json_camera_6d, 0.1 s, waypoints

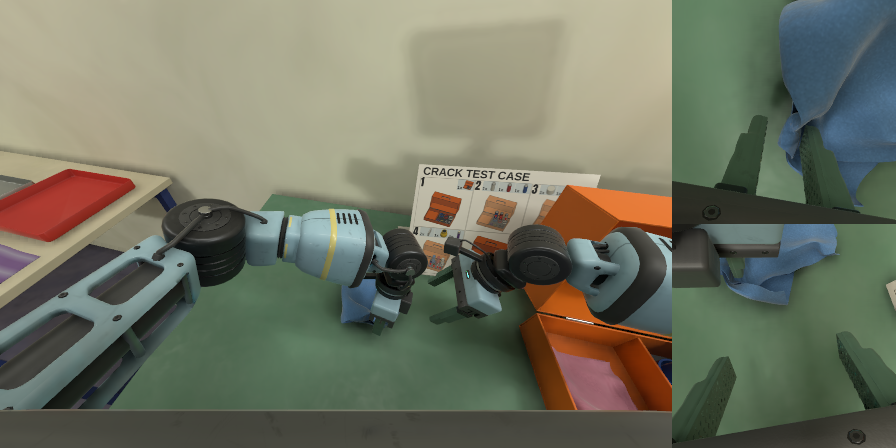R 218 164 488, -42 57 71, 24 -68 69, 79. L 99 226 514, -9 83 55, 38 -48 79, 27. Base. Head 0 44. Camera 551, 0 -72 -70
{"right": {"position": [0.218, 0.164, 0.488], "rotation": [-0.876, -0.459, -0.147, 0.241, -0.681, 0.691], "gripper": 0.079}, "left": {"position": [0.099, 0.226, 0.514], "rotation": [-0.921, -0.277, 0.274, 0.380, -0.485, 0.788], "gripper": 0.027}, "base": [0.000, 0.000, 0.000], "head": [0.001, 0.769]}

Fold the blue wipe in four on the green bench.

{"right": {"position": [0.218, 0.164, 0.488], "rotation": [-0.872, -0.465, -0.153, 0.241, -0.679, 0.693], "gripper": 0.079}, "left": {"position": [0.094, 0.206, 0.493], "rotation": [-0.924, -0.264, 0.276, 0.374, -0.482, 0.792], "gripper": 0.027}, "base": [0.000, 0.000, 0.000], "head": [0.001, 0.770]}
